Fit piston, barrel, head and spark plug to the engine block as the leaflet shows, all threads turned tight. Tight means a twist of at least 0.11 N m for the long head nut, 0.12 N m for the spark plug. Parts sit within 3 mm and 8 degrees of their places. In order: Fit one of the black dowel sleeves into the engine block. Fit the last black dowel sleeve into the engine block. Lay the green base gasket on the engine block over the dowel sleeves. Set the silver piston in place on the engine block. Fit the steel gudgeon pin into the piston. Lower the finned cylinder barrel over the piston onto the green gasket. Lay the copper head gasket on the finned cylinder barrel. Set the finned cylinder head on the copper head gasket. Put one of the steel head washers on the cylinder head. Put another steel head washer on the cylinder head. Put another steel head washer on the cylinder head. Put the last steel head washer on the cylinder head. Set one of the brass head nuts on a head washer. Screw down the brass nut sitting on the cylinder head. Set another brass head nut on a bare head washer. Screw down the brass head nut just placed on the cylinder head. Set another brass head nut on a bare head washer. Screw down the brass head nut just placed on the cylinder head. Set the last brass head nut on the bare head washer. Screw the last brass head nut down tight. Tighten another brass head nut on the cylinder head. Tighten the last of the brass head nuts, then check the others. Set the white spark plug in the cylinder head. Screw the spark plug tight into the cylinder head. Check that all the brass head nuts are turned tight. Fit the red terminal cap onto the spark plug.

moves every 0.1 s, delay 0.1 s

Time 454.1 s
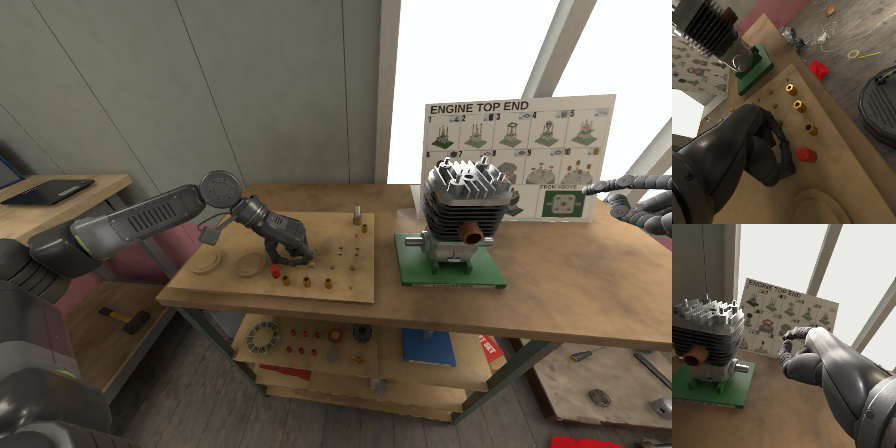C539 R592555306468582547530462587000t533578594i529610621m505540564r490538559l478537555e625519188 L469596334500600501400500508006t517469607i518440609m506457574r490460566l478461560e384552293 E525530

hold
Lt500497498i501505498m500500497r500500497l501500497
Lt500497499m500500497r500500497l500500498
Lm500500497r500500497l500500498
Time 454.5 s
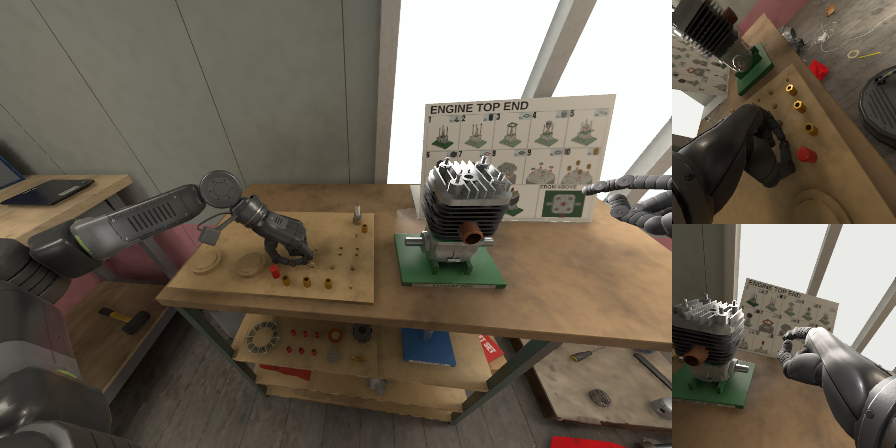C539 R592555306468582547530462587000t533578594i529610621m505540564r490538559l478537555e625519188 L469596334500600501400500508005t518468606i518440608m506457570r490460563l479461557e384552293 E525530

Lm500500497r500500497l500500498
Lm500500497r500499497l501499498
hold
L499497499m500499498l500499498
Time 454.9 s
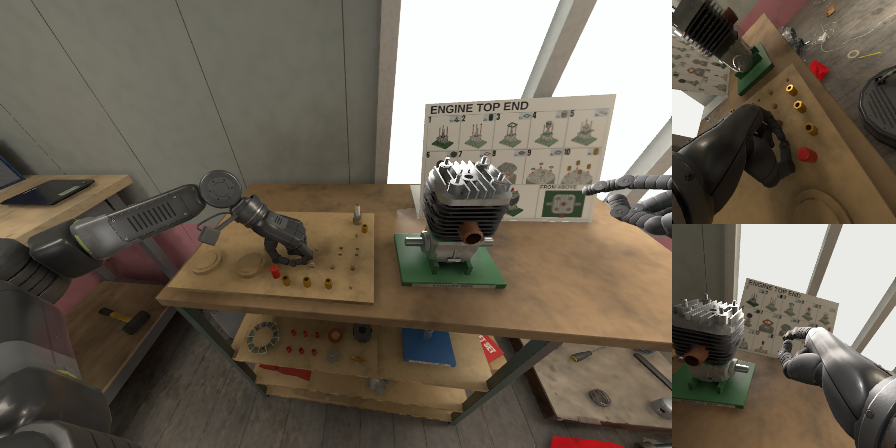C539 R592555306468582547530462587000t533578594i529610621m505540564r490538559l478537555e625519188 L469596334500600501400500508004t518468606i518440608m506457566r490459559l479460554e384552293 E525530

L499493499
L500488500m500499499r500499499l500499499
L502484499500499500500
L511478498500495499500e503492505
